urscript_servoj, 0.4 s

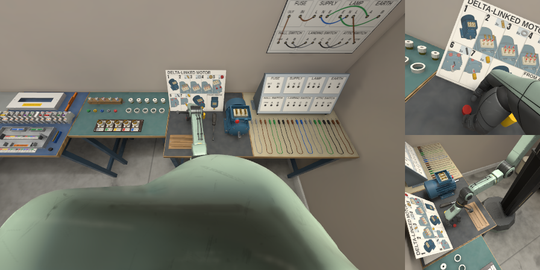R joints -24 23 65 6 -49 14, 669 322 40, -6 25 -97, 97 22 0, 21, tips 20 28 149, 20 84 150, 8 53 89, -13 49 79. Torso joints 752. Base. Camera 92 20 914, 46 15 -88, 31 -95 0
servoj([-0.4229, 0.4035, 1.1304, 0.1111, -0.8541, 0.2418])
rq_move(208)
set_thumb([0.020, 0.028, 0.149])
set_index([0.020, 0.084, 0.150])
set_middle([0.008, 0.053, 0.089])
set_ring([-0.013, 0.049, 0.079])
set_torso([0.752])
set_base([0.000, 0.000, 0.0000])

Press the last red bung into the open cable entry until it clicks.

servoj([-0.4299, 0.4149, 1.0560, 0.1111, -0.7891, 0.2416])
set_index([0.019, 0.084, 0.150])
set_base([0.000, 0.000, 0.0003])
